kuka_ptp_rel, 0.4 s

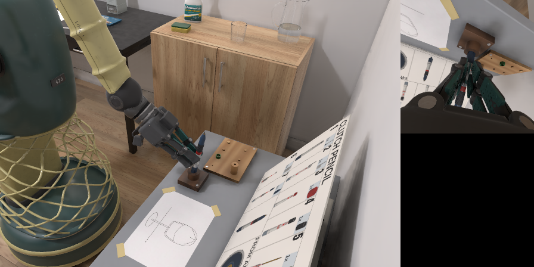R joints 151 -5 7 127 3 25 0, 751 -121 87, 75 9 -65, -11 99 0, 12. Torso joints 458. Base. Camera 997 -677 642, -29 73 -62, 91 40 4

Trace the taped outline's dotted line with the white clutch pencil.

PTP_REL {A1 -1.86, A2 -0.66, A3 -0.02, A4 3.20, A5 0.14, A6 12.50, A7 0.18}
GRIP(0.0)
